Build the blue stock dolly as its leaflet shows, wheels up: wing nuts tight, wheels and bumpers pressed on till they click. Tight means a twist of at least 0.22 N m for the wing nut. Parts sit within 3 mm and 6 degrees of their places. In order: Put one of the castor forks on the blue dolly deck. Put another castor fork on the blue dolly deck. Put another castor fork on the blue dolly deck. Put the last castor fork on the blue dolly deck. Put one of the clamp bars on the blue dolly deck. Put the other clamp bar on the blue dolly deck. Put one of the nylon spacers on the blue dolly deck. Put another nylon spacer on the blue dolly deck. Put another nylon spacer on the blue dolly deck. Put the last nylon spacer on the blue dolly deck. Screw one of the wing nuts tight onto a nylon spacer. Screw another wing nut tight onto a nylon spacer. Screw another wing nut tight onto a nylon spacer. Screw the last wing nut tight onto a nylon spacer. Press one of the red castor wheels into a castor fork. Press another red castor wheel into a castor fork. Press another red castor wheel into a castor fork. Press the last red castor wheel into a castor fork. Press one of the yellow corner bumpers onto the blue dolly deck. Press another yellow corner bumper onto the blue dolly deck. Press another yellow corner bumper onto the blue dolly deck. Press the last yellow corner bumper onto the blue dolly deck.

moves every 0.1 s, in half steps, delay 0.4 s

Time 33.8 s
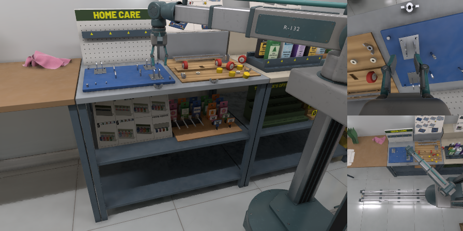C530 R489582515500600500400500492044e508528500

R632498604501612498500
R632500604501612498500
R631500605501614498500
R631500605500614500500
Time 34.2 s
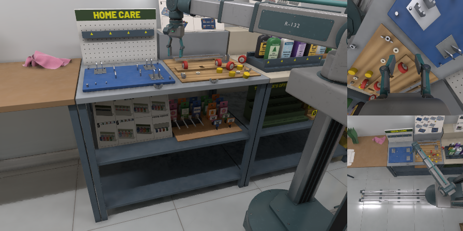C530 R509578532500600499414500551047e525523513

R631500605500614500500
R632500604501612498500
R632500604500612497500
R632500604500612497500
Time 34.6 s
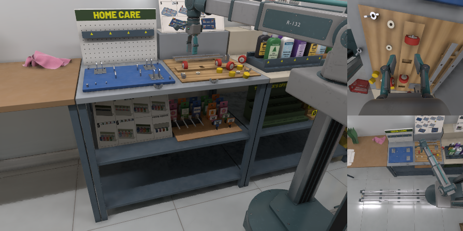C530 R531578549500600500463500593045e544523528

R631500605500612500500
R631504605501612498500
R629508601501612498500
R620522594501602498500
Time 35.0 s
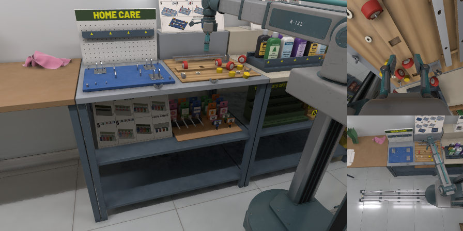C530 R553578567500600500527500596045e563523543

R602534580500588500500
R569544554500564500500
R538546530500540500500
R514536511
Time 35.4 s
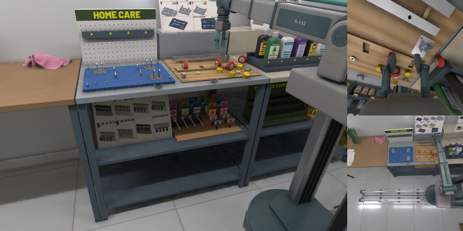C530 R575579584500600500580500560045e581523559

R505524504
hold
hold
hold
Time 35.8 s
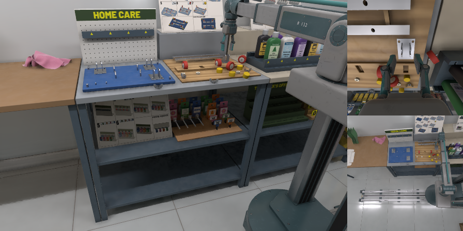C530 R586585593499600500596501529045e593528569

R500520500
R500540500500502497500
R500552500
R500550500
R500538500500500500500
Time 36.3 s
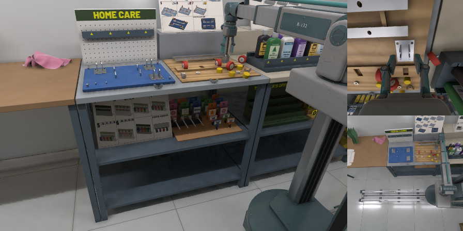C530 R586588594499600500596501527045e593531570

R500522500
R500512500
hold
hold
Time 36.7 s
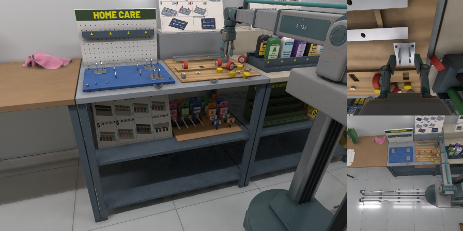C530 R586595594501600500596499526045e593537570

R500500500500500500460
R500500500500500500460
R500500500500500500460
R500500500500500500464
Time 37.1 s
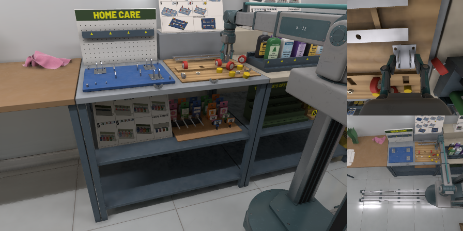C530 R586598594500600500596500527045e593540570

hold
hold
hold
hold
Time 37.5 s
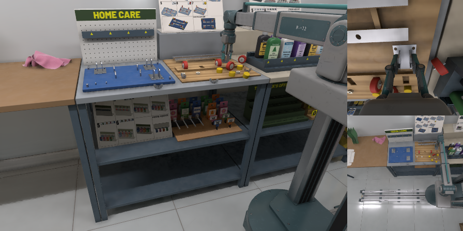C530 R586598594500600500596500527029e593540570

R500472500500494500500
R492444497500486500500
R468412480500468500500
R434400461500450500500
R399418438500436500500
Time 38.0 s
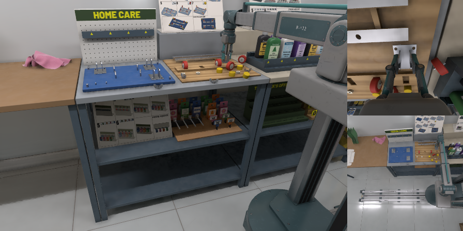C530 R586598594500600500596500527028e593540570

R374446424500428500500
R360474413499424502500
R354490411499422502500
R352496409499422502500
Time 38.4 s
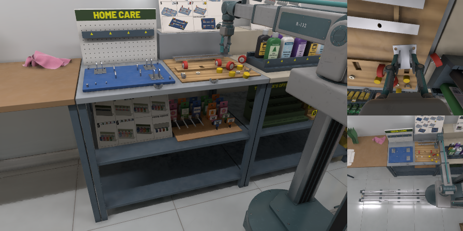C530 R580584590501600500589500545028e589530567

R352500409499422502500
R352500409499422502500
R352500409500422500500
R352498409500422500500
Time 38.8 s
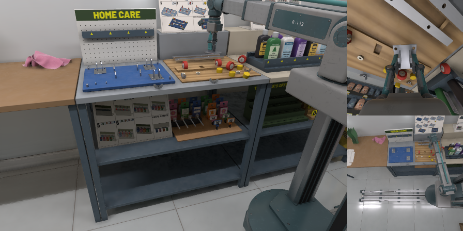C530 R557579576500600500562500579028e570524555

R351498411500422500500
R352498409499422502500
R352500409499422502500
R352500409499422502500
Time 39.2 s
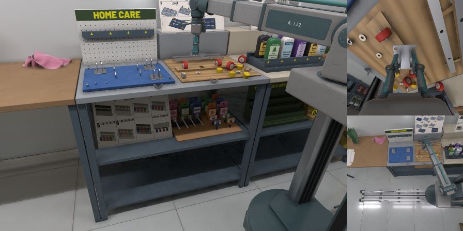C530 R532579561501600500521500598028e549524542

R352500409499422502500
R352498409499424502500
R352498409499424502500
R352498409500422500500
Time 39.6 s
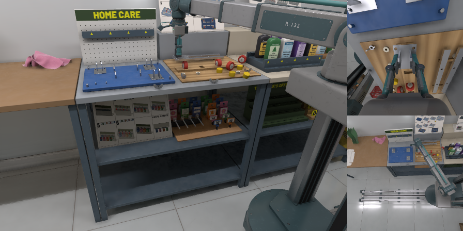C530 R508579545501600500476500597028e528524529

R352498409500422500500
R352498409500422500500
R351498411499422502500
R351500411499422502500
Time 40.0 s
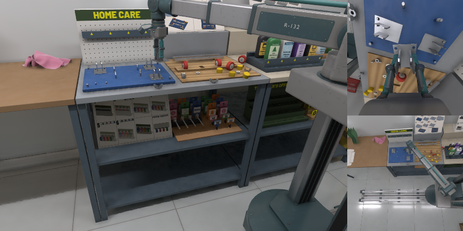C530 R483579530500600500436500577028e505524517

R352500409499422502500
R352502409499422502500
R356506412499424502500
R368524419500430500500
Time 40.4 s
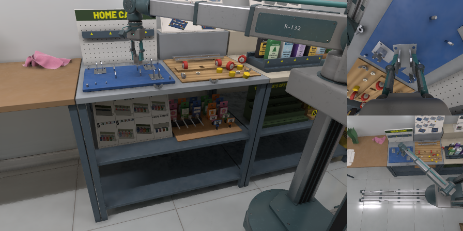C530 R458579515501600500409501541028e482524504

R385540430500440500500
R423552452502456501500
R460552473500474503500
R486540492499488502500
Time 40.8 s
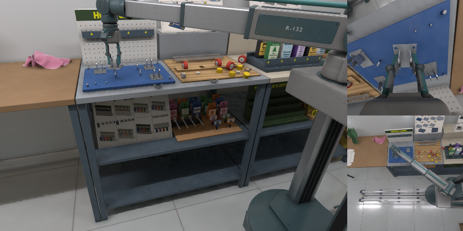C530 R434580500500600500400500497028e459524492

R497522498
R498510499500498500500
hold
hold
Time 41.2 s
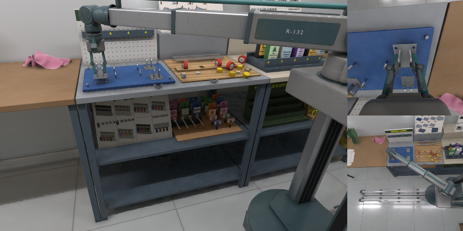C530 R421589493500600500404500473028e445531484

hold
R500500503506500502500
R499500504512500504500
R502500501512500504500
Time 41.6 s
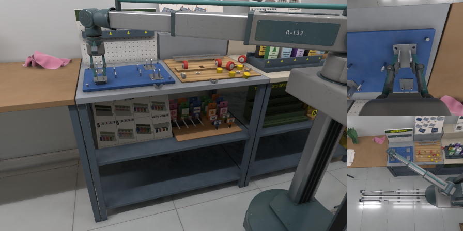C530 R421591492500600500404500472028e445534484

R501496498
R501496496
hold
hold
hold
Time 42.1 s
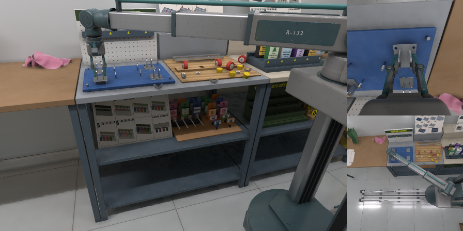C530 R421591493499600505404500472028e446534482

hold
R501502498
R501506498
R501510498
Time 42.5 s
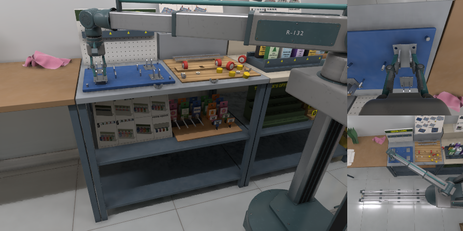C530 R421590492498600506404500472028e446534480

R500512500
R500512500
R500512500
R500512500
R500512500
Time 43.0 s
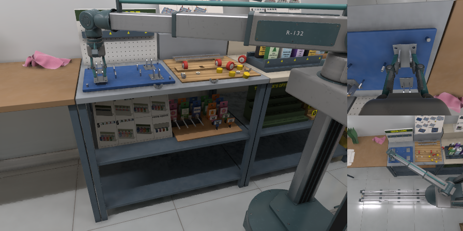C530 R421592492498600506404500472028e446535480

hold
hold
R500504500500500500515
hold
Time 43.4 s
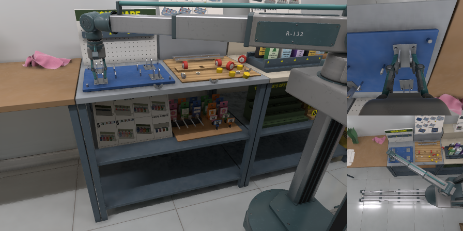C530 R421594492498600506404500472028e446537480

hold
hold
hold
hold
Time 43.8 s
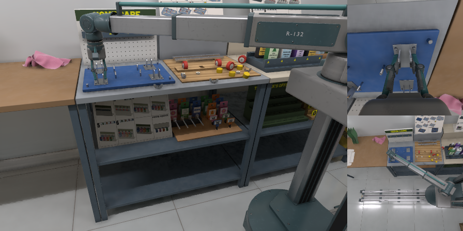C530 R421594492498600507404500472028e446537480

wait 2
R500472500500502500500
R505440504500504500497
R528406522499514502500
R557394547499526502500
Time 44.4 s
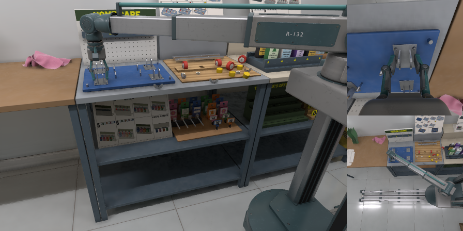C530 R421595492498600506404500472043e446538480

R590414576497536500500
R615444596497542500500
R630472607497544500500
R636490612499546502500
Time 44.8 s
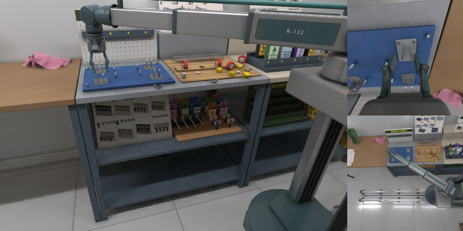C530 R424585494498600506403500476041e447531481

R637496613499546502500
R637500613499546502500
R637500613497546500500
R637500613497546500500
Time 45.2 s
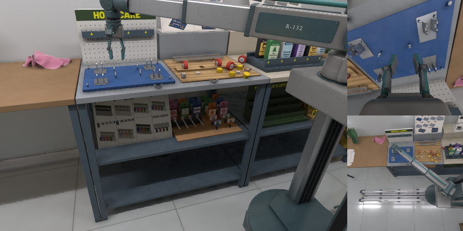C530 R442575510499600505400499500040e463520494

R637500613497546500500
R637500613499546502500
R636500612500546500500
R635500613498546499500
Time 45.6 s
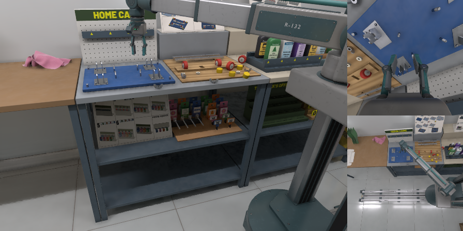C530 R465575529499600504403498526040e484520510

R635500613498546499500
R636500615497548500500
R637500613498548499500
R637500613498546499500
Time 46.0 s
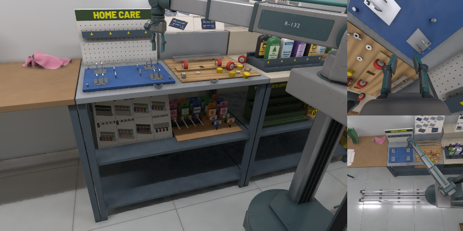C530 R488575548499600503414497551040e505520527

R637500613498546499500
R637502613500546500500
R636512612500546500500
R631526608498546499500
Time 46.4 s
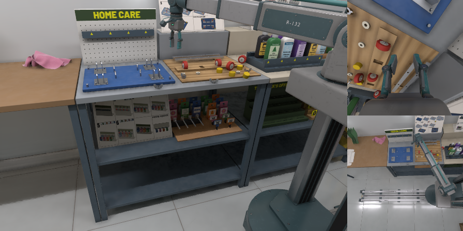C530 R510575567499600501431498572040e524520544

R609558591498542499500
R582584567498536499500
R549590538500526500500
R524574519501518498500
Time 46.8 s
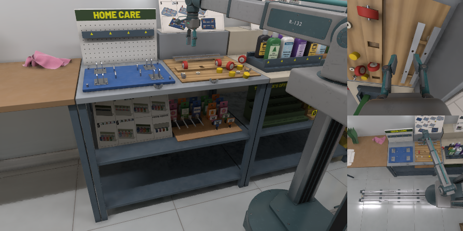C530 R533576586499600501452499588040e544521562

R508548506
R502526501
R500512500
hold
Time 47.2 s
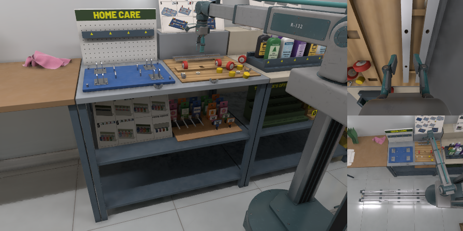C530 R546589597500600500471500596040e557531574

hold
hold
R499512502
R499522502
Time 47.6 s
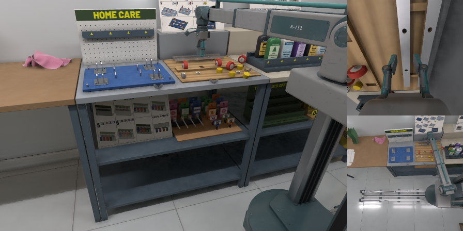C530 R547593597500600500473500596040e557536574

R498528503
R499526502
R500520500
R500514500
R500508500
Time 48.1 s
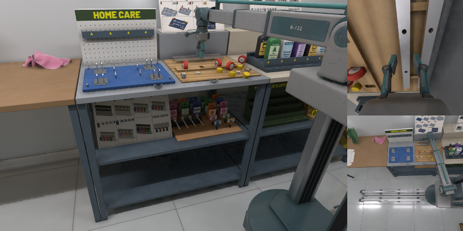C530 R546596597500600500473500596040e557538574

hold
R500500500500500500460
R500500500
hold
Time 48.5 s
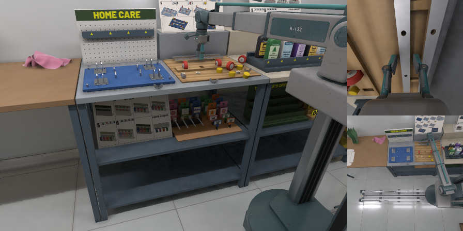C530 R546599597500600500473500596040e557541575

hold
hold
hold
hold
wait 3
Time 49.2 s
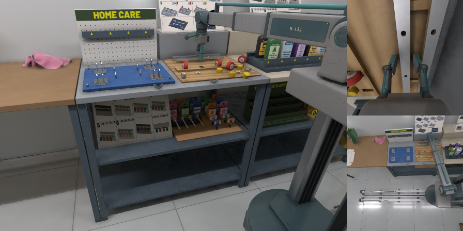C530 R546599597500600500473500596037e557541575

hold
hold
R498474499
R494448495
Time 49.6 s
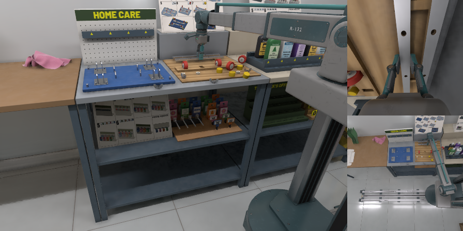C530 R546599597500600500473500596023e557541575

R468416480
R437404461
R399420441
R376448425
R362476417
R357490413
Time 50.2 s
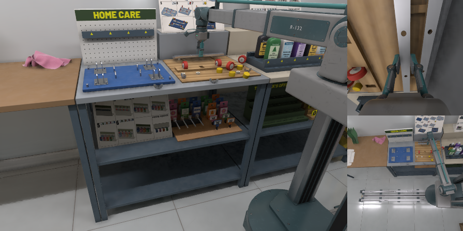C530 R545592596500600500473500596023e556535574

R356496412499498502500
R356498412
R356498412
R356498412
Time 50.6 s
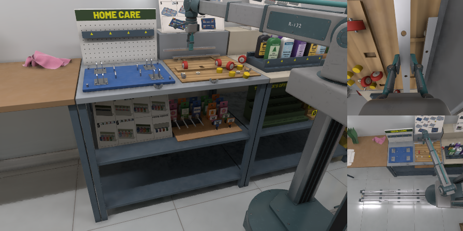C530 R526582585501600500473500596023e540526564

R356498412
R354500413
R354500413
R354500413
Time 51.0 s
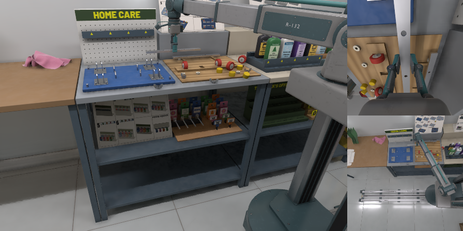C530 R502582571500600500473500596023e518526551

R356500412
R357500413500498500500
R366506418
R380514426
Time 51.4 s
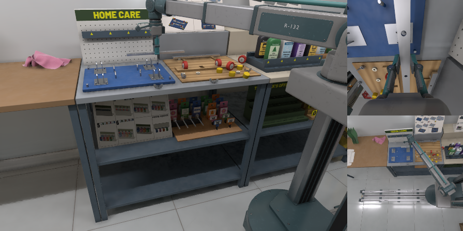C530 R478582556500600500473500596023e497526539

R414526448
R448532466
R477526484499500502500
R492516494
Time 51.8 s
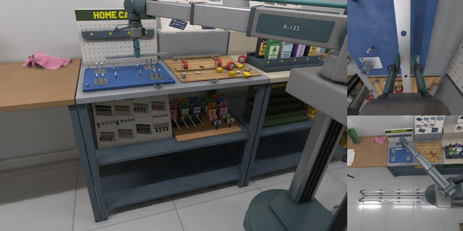C530 R454582542501600500472500596023e474526527

R498506499
hold
hold
hold
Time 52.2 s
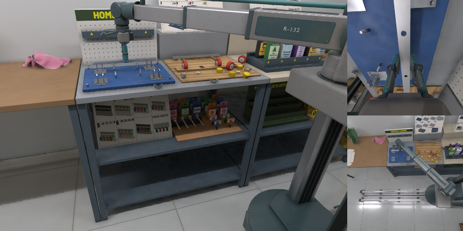C530 R443587534501600500472500596023e464530521

hold
R500500503
R502502504
R502506504
R502510501
R500512500
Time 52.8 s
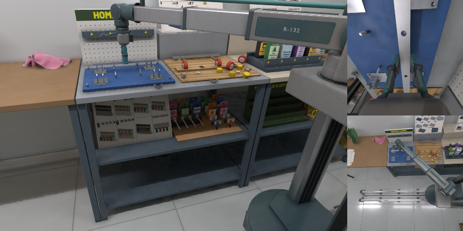C530 R443588534500600500472500596023e464531521

R500512500
R500512500
R500512500
R500514500
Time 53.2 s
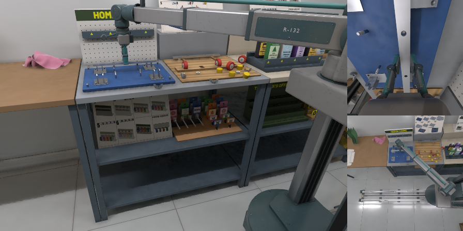C530 R443589535500600500472500596023e464532521

R500514500
R500514500
R501512498
R501512498
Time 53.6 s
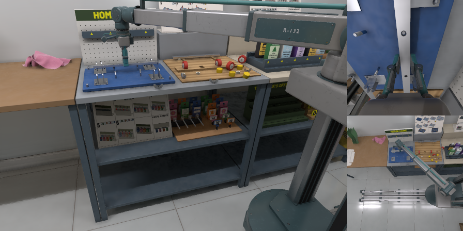C530 R443591535500600500472500596023e464534521

R500512500
R500512500
R500512500
R500512500
